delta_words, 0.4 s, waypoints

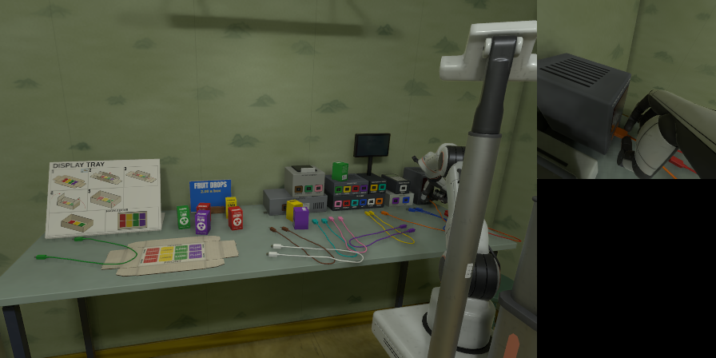R 810 546 1537, -11 92 38, 97 1 25, 2, tips 22 49 153, 26 81 157, 10 64 89, -15 61 79, -32 60 72. Base. Camera 1391, 0 27 96, 100 -1 0

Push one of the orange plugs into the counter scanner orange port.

R left 5 away 7 ccw 1 tipright 1 close 2t503512495i502487493m500500500r500500499l501500500 B500500500
